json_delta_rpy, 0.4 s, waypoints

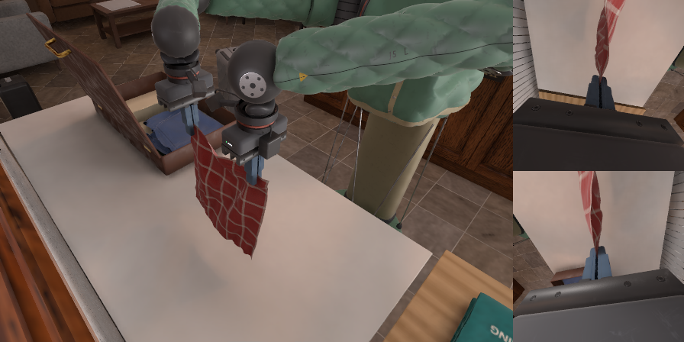R 842 -126 336, 0 2 -100, 100 0 0, 2. L 847 83 333, 1 -2 -100, -100 0 -1, 2. Base. Camera 1146 394 736, -52 -53 -67, -72 69 1

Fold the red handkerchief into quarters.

{"right": {"position": {"x": 22.8, "y": 0.1, "z": -35.2}, "rotation": {"roll": 0.0, "pitch": -2.0, "yaw": -0.1}, "grip": 0.00}, "left": {"position": {"x": 23.2, "y": 0.6, "z": -35.7}, "rotation": {"roll": -0.2, "pitch": -2.1, "yaw": -0.1}, "grip": 0.01}, "base": {"forward": 0.1, "left": 0.0, "turn_left": 0.0}}
